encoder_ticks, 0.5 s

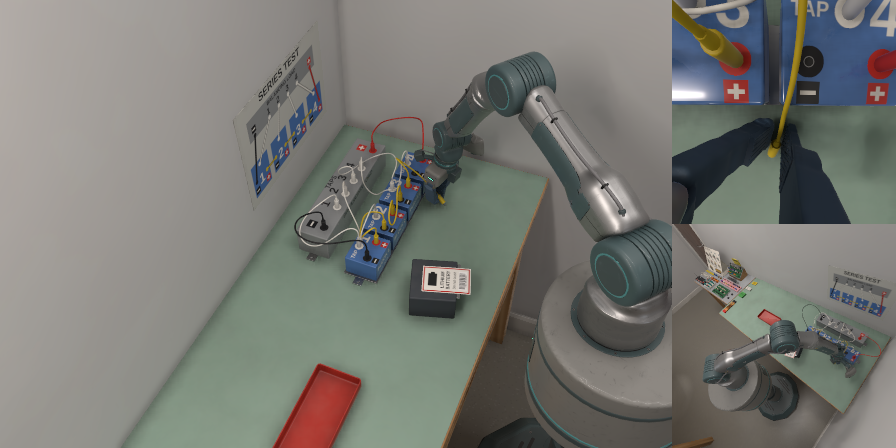R joints 31 66 83 5 22 152, 593 -331 18, 14 -5 -99, -13 -99 3, 14. Torso joints 312. Camera -12 893 1447, 41 -52 -75, -83 -56 -7
2402,2798,2994,2104,2302,3777,14,312

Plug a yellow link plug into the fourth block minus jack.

2400,2799,2992,2103,2306,3780,0,312
